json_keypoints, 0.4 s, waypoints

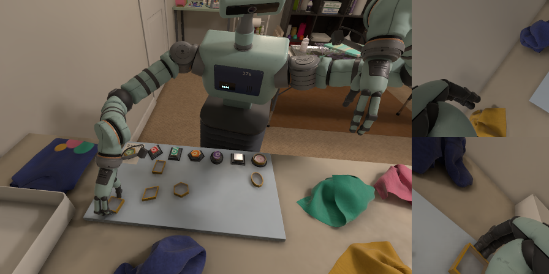R 689 -234 30, 0 0 -100, 100 3 0, 37, tips 13 14 104, 18 63 105, 4 64 105. L 480 291 306, 0 0 -100, -100 0 0, 81, tips 13 10 103, 18 -89 104, 3 -90 105. Base. Camera 925 90 560, -73 -20 -66, -28 96 2
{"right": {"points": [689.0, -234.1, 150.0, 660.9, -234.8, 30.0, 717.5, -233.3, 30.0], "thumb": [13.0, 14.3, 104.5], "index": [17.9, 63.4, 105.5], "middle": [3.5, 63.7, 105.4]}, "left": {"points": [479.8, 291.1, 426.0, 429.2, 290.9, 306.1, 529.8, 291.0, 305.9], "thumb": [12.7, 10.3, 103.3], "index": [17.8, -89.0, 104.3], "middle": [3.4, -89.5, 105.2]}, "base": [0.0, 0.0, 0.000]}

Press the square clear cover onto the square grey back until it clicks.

{"right": {"points": [684.9, -229.3, 169.5, 664.1, -230.4, 49.5, 705.7, -228.3, 49.5], "thumb": [13.6, 22.6, 103.6], "index": [17.7, 58.0, 105.1], "middle": [3.6, 60.5, 104.8]}, "left": {"points": [479.9, 291.2, 425.9, 429.3, 290.9, 306.1, 529.9, 291.0, 305.8]}, "base": [-0.1, 0.1, 0.000]}
